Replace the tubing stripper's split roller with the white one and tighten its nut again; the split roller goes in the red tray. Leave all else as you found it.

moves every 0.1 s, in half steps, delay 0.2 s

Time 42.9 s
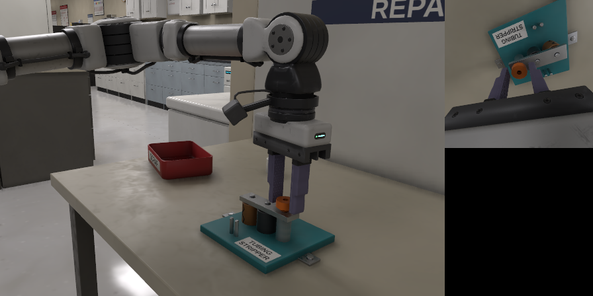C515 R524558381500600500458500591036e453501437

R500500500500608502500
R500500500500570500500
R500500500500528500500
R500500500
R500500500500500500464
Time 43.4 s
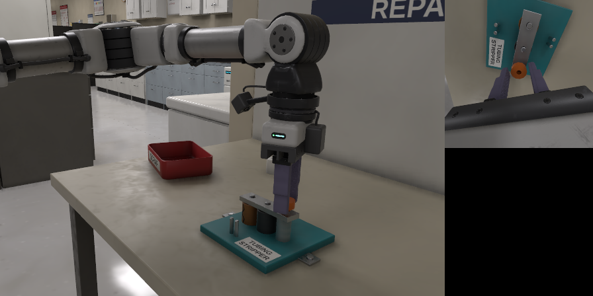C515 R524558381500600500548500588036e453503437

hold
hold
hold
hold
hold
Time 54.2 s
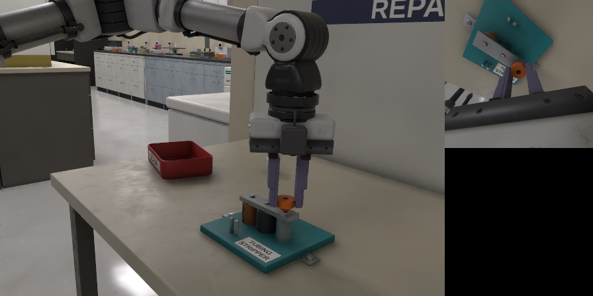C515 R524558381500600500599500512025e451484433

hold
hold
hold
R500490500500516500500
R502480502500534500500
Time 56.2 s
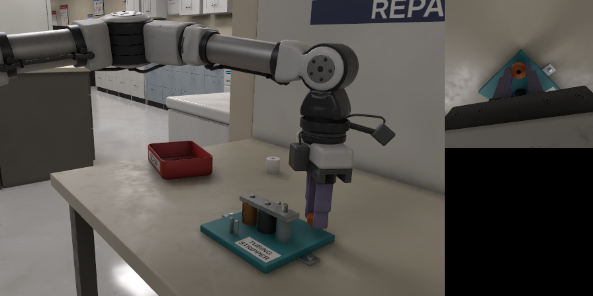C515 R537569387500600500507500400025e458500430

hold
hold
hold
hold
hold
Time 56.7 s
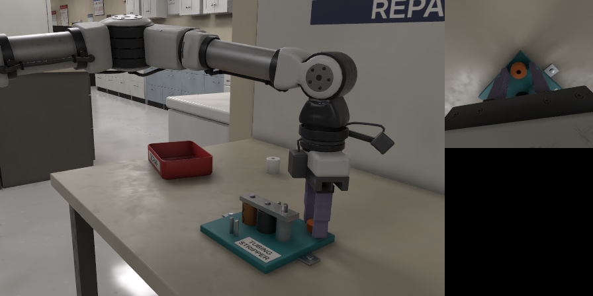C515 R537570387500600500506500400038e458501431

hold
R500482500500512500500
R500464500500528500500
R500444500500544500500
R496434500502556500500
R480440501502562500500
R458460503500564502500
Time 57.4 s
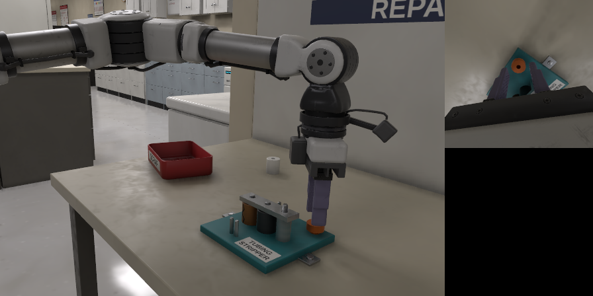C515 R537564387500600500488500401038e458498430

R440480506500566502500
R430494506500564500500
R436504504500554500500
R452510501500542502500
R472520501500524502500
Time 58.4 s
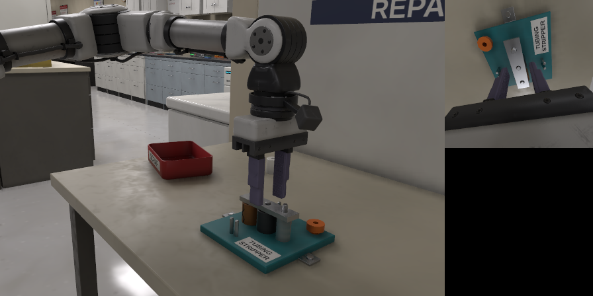C515 R518560388500600500422500438038e446497442

hold
hold
hold
hold
hold
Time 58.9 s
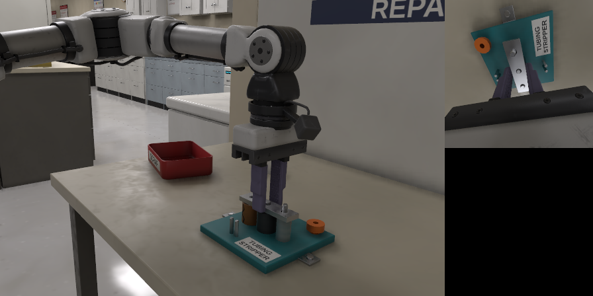C515 R518562388500600500421500438025e446497442

R500482500
R502462500
R506450504
R516452514
R545472535
R571498554
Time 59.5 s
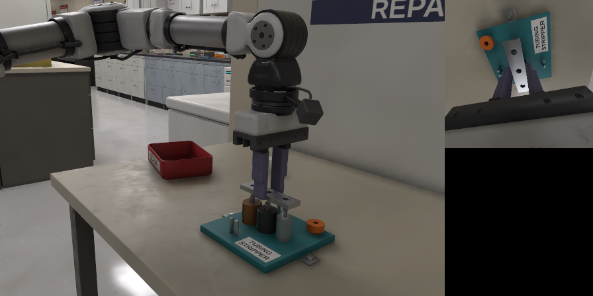C515 R519556388500600500421500438025e446494442

R586518564
R582530564
R561554548
R537578529
R516578512
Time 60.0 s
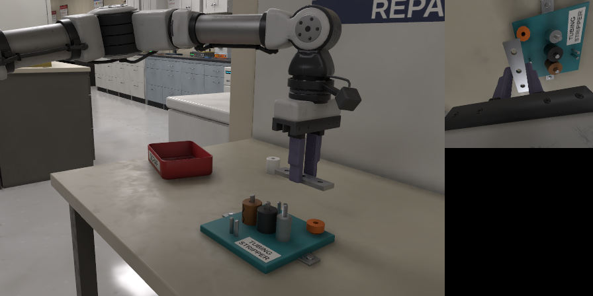C515 R536555401499600499422499438025e452497436

R504564504
R500542500
R500528500500500500513
R500514500
hold
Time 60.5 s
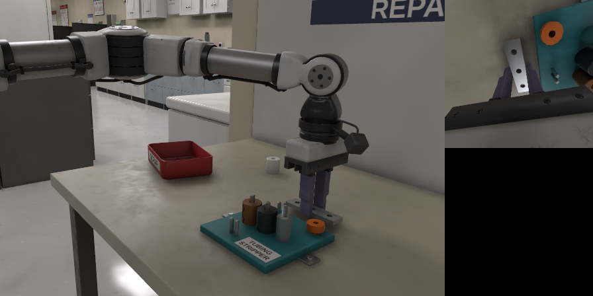C515 R541572405500600500421500438025e455506435

hold
hold
hold
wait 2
R500480500
R498456498
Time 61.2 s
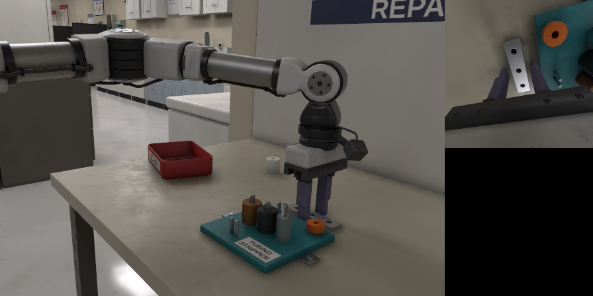C515 R541574405500600500421500438038e455507435

R490432496
R478424493500500500507
R452436483
R427458472
R411480466
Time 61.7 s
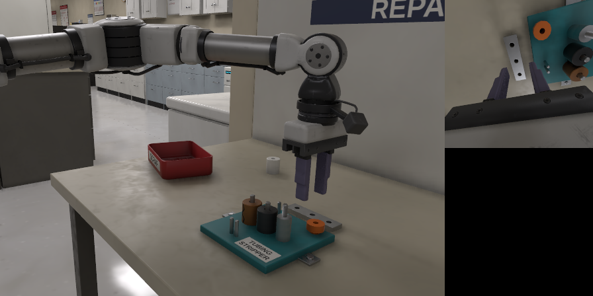C515 R537560404500600500421500438038e451498437

R409494464
R419512470e459500533
R437526478e471510525
R466544487e484522516
R488552494
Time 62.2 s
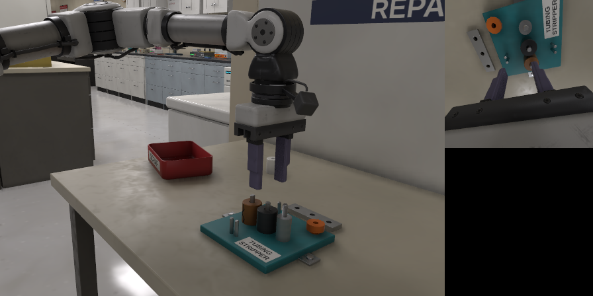C515 R518556396501600500421501438045e441495446

R498548498
R500536500
R500520500
hold
hold
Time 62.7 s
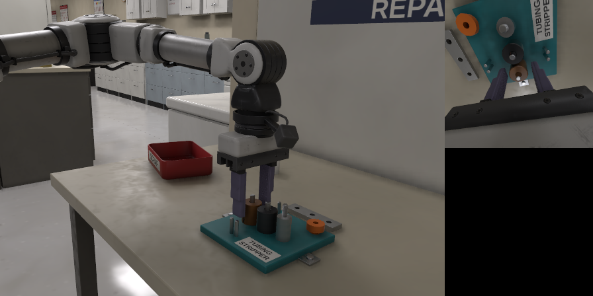C515 R513568395500600500421500438045e440501448

R500498500500500500460
R500498500500500500460
R500500500500500500460
hold
R500500500500500500461
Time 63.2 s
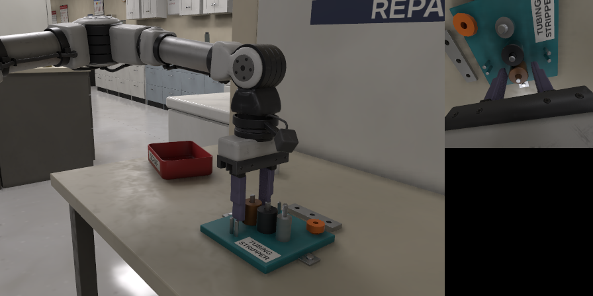C515 R513568395500600500421500438038e440501448

hold
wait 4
R500478500
R500454500
R500436500
R496432504
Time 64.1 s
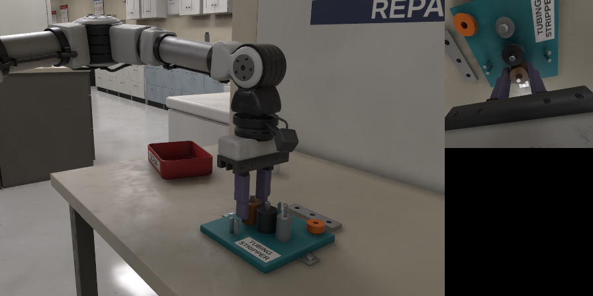C515 R513565395500600500421500438031e440498448

R487440524
R473456551
R460478577
R452496593
R449506601
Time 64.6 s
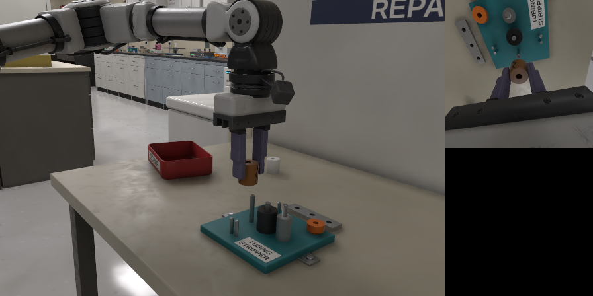C515 R510551402500600500421500438031e431492452

R449508603502500502500
R449508603
R449508603
R449508603
R449506603
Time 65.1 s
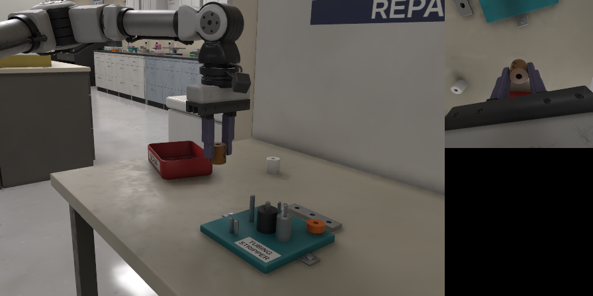C515 R496552428500600500421500438031e409494461

R449506601
R449506601
R449508599
R452506591
R464504571
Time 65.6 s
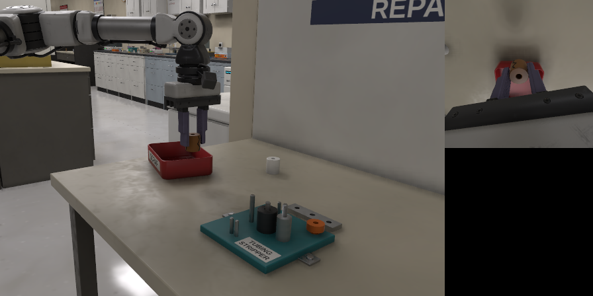C515 R483554455500600500421500438031e391496464

R477502549
R489502524
hold
hold
hold
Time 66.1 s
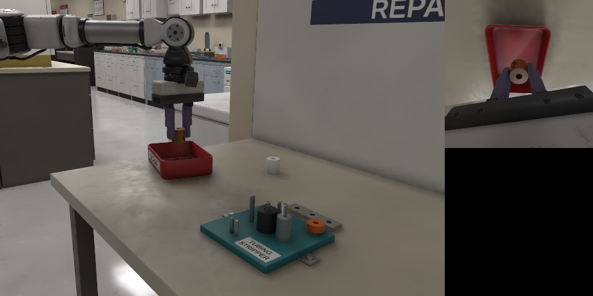C515 R476555469500600500421500438031e385498464

hold
R500524500
R500548500
R500562500
R502558500
R500546500e504532504
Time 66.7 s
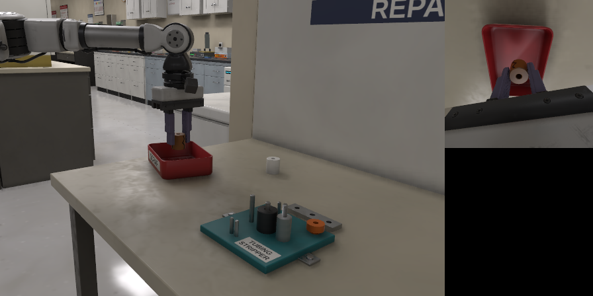C515 R476561469500600500421500438031e385501464

R500530500500500500513e498522502
R500514500
hold
hold
hold
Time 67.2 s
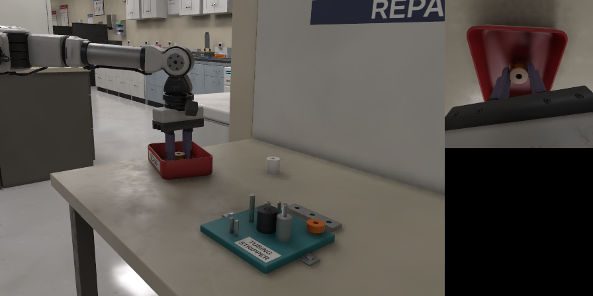C515 R476570469500600500421500438035e386506465

hold
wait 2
R500476500
R502448500500500500508
R516422500
R536414499
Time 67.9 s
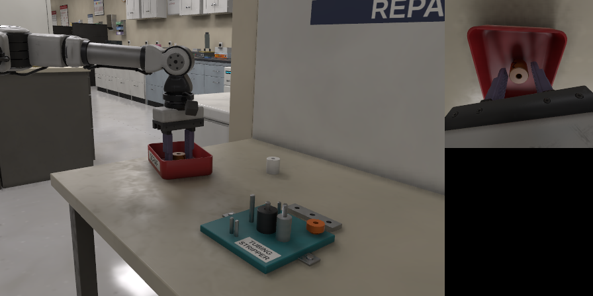C515 R476568469500600500421500438044e386505465

R570438496
R598472497
R614494497
R618498497
R618502497
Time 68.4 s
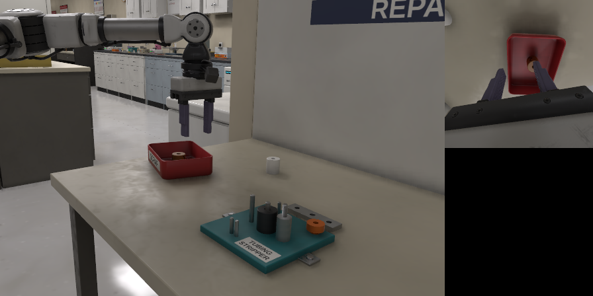C515 R489552468500600500421500438052e399497463

R616506499
R610518499500500498500
R600528499
R576532500
R550526499
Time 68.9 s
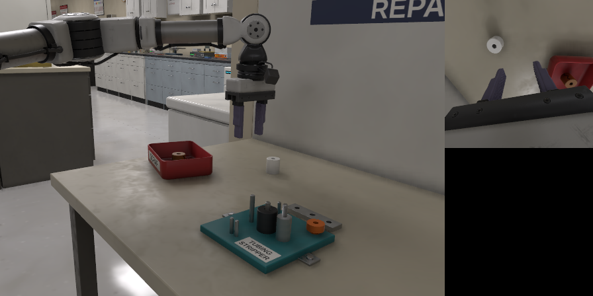C515 R522554468499600499421499438052e436501451

R524516501
hold
R502502502
hold
hold
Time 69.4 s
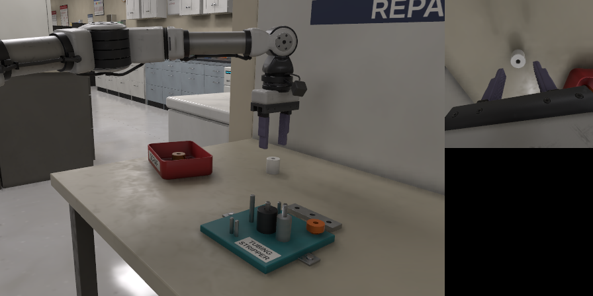C515 R531559468500600500421499438052e443503446

hold
R502516498
R502534496
R502546496
R502548498
R502542500
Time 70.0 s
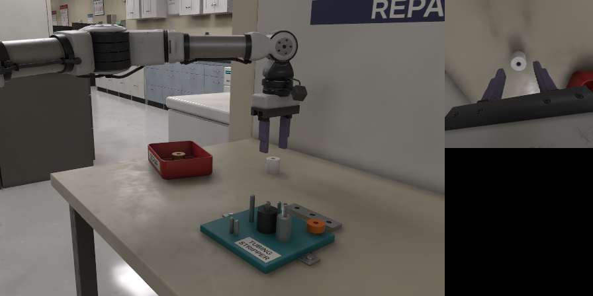C515 R531563467500600500421500438052e443506446

R500530500
R500516500
hold
hold
R500498500500500500460
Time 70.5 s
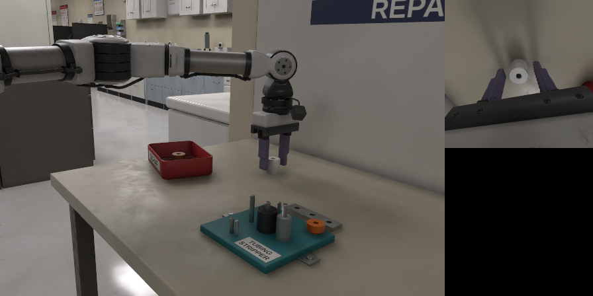C515 R531571467500600500421500438052e443509446

R500498500500500500460
R500498500500500500460
R500500500500500500460
R500500500500500500469
hold
hold
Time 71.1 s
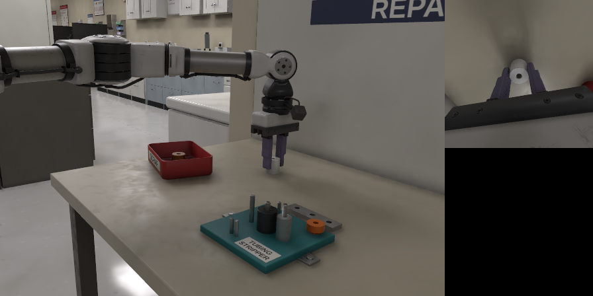C515 R531571467500600500421500438030e443509446

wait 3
R500476500
R500450498
R496424488
R491414470
R484428440
R478454413
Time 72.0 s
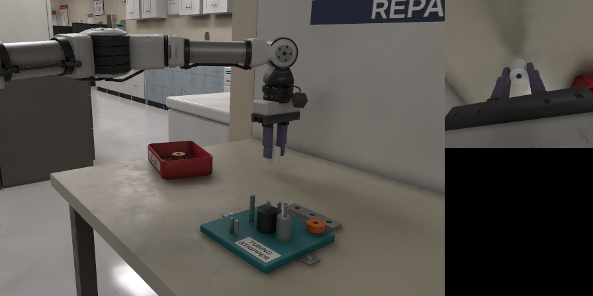C515 R531560465500600500421500438030e442502447

R473480397
R473494393
R473502391
R473504389
R471502391
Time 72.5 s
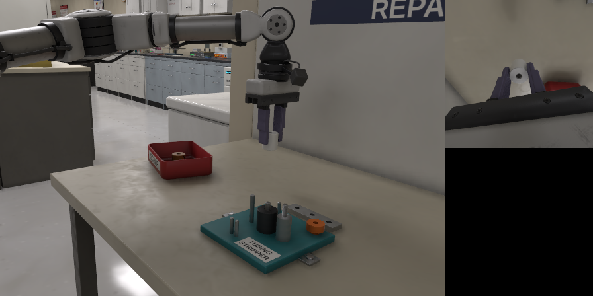C515 R526551444500600500421500438030e435497450

R471500391
R473500391
R473502391
R475502397e520500487
R476502407
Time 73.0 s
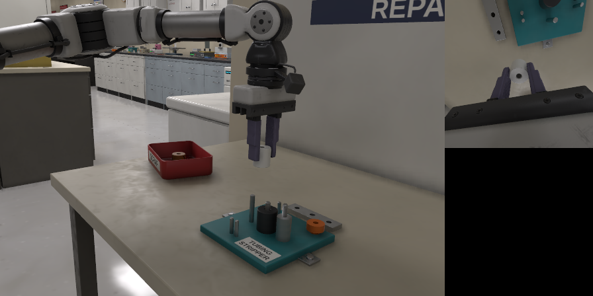C515 R518551413500600500421500438030e435494449

R482510432
R491518462
R498516484
hold
hold
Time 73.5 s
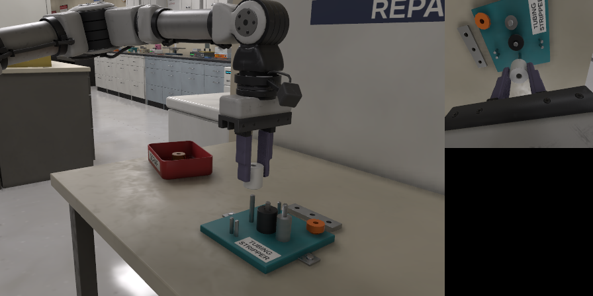C515 R513554395500600500421500438030e439495447

hold
R500508502
R500518502
R500526500
R502532500
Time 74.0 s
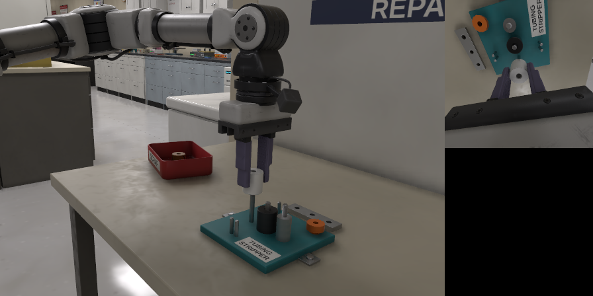C515 R513555395500600500421500438030e439495447

R500542500
R500548500
R500542500
R500528500
R500512502
